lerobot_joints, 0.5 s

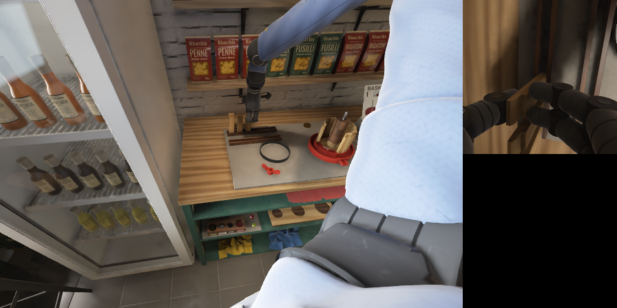R joints -36 134 7 106 -41 9 -19, 749 -601 113, 22 -12 -97, -86 44 -26, 7, tips 0 -33 176, 15 -3 169, -15 -3 168. Torso joints 618. Base. Camera 124 -55 639, 60 -41 -68, -57 -82 0
{"j1.pos": -35.8, "j2.pos": 133.7, "j3.pos": 7.3, "j4.pos": 106.2, "j5.pos": -41.1, "j6.pos": 8.8, "j7.pos": -18.8, "grip.pos": 5, "thumb_x.pos": 0.0, "thumb_y.pos": -32.9, "thumb_z.pos": 176.4, "index_x.pos": 15.2, "index_y.pos": -3.0, "index_z.pos": 168.8, "middle_x.pos": -15.2, "middle_y.pos": -3.1, "middle_z.pos": 168.2, "t1.pos": 617.6, "forward.pos": 0.0, "left.pos": 0.0, "turn_left.pos": 0.0}

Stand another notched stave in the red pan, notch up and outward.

{"j1.pos": -32.7, "j2.pos": 134.0, "j3.pos": 6.8, "j4.pos": 106.8, "j5.pos": -43.1, "j6.pos": 10.6, "j7.pos": -17.6, "grip.pos": 0, "thumb_x.pos": 0.0, "thumb_y.pos": -24.5, "thumb_z.pos": 174.5, "index_x.pos": 15.2, "index_y.pos": -9.5, "index_z.pos": 165.1, "middle_x.pos": -15.2, "middle_y.pos": -9.1, "middle_z.pos": 164.6, "t1.pos": 617.7, "forward.pos": 0.0, "left.pos": -0.1, "turn_left.pos": 0.0}
